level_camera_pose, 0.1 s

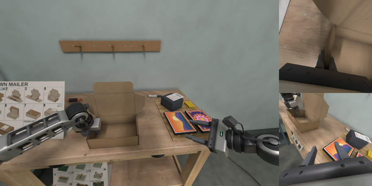R 221 333 295, -64 38 66, 49 -46 74, 58. L -238 428 356, -3 93 36, 100 0 9, 9. Base. Camera 1329, 0 47 88, 100 0 0
R555583324436538566549454574058 L441607339497593536600500509009 B500500500

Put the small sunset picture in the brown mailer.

R556584322437537568548450572058 L441607339497593536600500509004
